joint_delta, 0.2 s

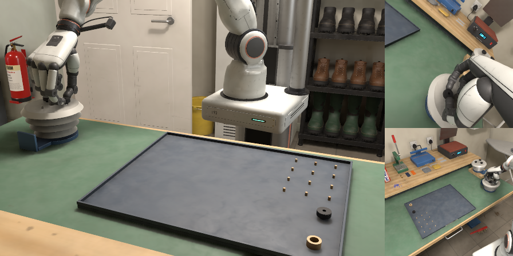R joints 38 21 97 28 49 -87, 620 -298 926, 1 0 -100, 99 16 1, 7, tips 18 46 154, 30 85 158, 9 63 99, -14 59 88, -31 58 79. Torso joints 440. Base. Camera 1359 528 1263, -81 -46 -36, -50 87 0

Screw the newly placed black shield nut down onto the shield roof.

R500499501501500499493t507505498i496495497m500500500r500500500l501500499 B500500500
